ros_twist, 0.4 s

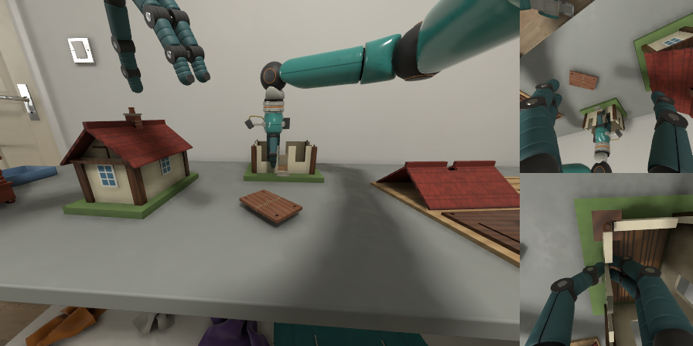R 497 -473 52, 2 -5 -100, 65 -76 6, 0, tips 0 -8 145, 12 8 146, -12 8 147. L 441 -160 238, 4 -25 -97, 99 17 0, 126, tips 0 75 145, 12 -74 147, -12 -74 147. Base. Head -46 18. Camera 160 -67 187, 66 -68 -31, -72 -70 0

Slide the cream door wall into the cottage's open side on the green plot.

right_twist: {linear: {x: 0.000, y: 0.000, z: 0.000}, angular: {x: 0.00, y: 0.00, z: 0.00}}
right_gripper: {position: 0.009}
right_thumb: {thumb_x: 0.000, thumb_y: -0.061, thumb_z: 0.024}
right_index: {index_x: 0.000, index_y: 0.047, index_z: 0.016}
right_middle: {middle_x: 0.000, middle_y: 0.055, middle_z: 0.021}
left_twist: {linear: {x: 0.000, y: 0.000, z: 0.000}, angular: {x: 0.00, y: 0.00, z: 0.00}}
left_gripper: {position: 0.126}
left_thumb: {thumb_x: 0.000, thumb_y: 0.000, thumb_z: 0.000}
left_index: {index_x: 0.000, index_y: 0.000, index_z: 0.000}
left_middle: {middle_x: 0.000, middle_y: 0.000, middle_z: 0.000}
cmd_vel: {linear: {x: 0.000, y: 0.000}, angular: {z: 0.000}}
head: {pan: 0.00, tilt: 0.00}
